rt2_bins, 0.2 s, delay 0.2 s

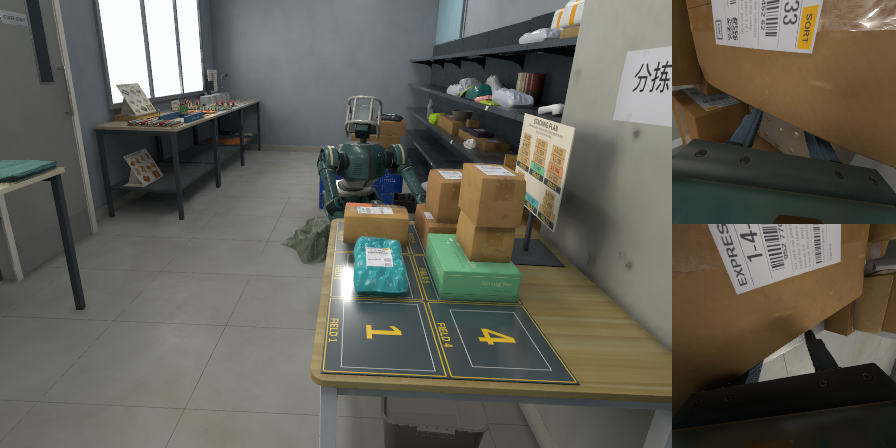R 501 -92 209, 55 -19 -81, 79 -19 58, 55. L 548 129 205, 55 -14 -82, -77 29 -57, 56. Base. Camera 2456 -844 1307, -91 26 -34, 27 96 3

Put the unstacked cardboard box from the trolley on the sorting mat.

0 128 127 145 128 128 128 126 129 128 145 128 128 128 124 128 128 128
